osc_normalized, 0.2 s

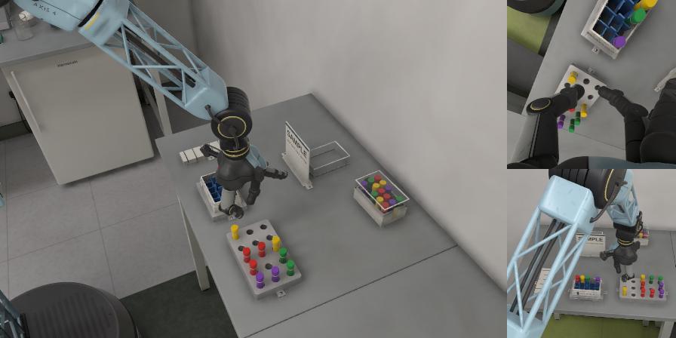R 661 -345 112, 5 2 -100, 92 39 6, 24, tips 0 -25 176, 30 124 157, 0 22 179, -30 123 159. Base. Camera 349 -1009 910, 34 65 -68, 86 -50 -5

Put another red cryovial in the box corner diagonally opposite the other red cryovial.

[-0.036, -0.291, -0.006, -0.009, -0.005, 0.214, 0.69, 0.000, 0.000, 0.000, 0.000, 0.000, 0.000, 0.000, 0.000, 0.000, 0.000, 0.000, 0.000, 0.000, 0.000, 0.000]
